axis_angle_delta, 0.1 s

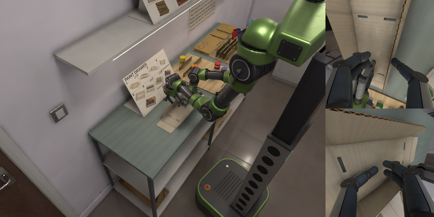R 517 46 882, -10 63 -77, -14 75 64, 10, tips 0 -12 143, 12 15 147, -12 15 147. L 547 109 918, -27 -22 -94, 94 15 -31, 45, tips 0 35 146, 12 -28 146, -12 -28 147. Base. Camera -200 918 2062, 50 -46 -74, -69 -72 -2

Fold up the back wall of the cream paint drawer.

right position: -0.5 0.0 -1.4; rotation: 0.02 1.00 0.06 0.6; gripper: 4.8; thumb: 0.0 -3.7 0.6; index: 0.0 0.0 0.0; middle: 0.0 0.0 0.0
left position: -2.1 0.1 -1.0; rotation: 0.60 0.71 0.37 0.2; gripper: 2.9; thumb: 0.0 -0.9 -0.2; index: 0.0 0.1 0.0; middle: 0.0 0.1 0.0
base: 0.0 0.0 0.0
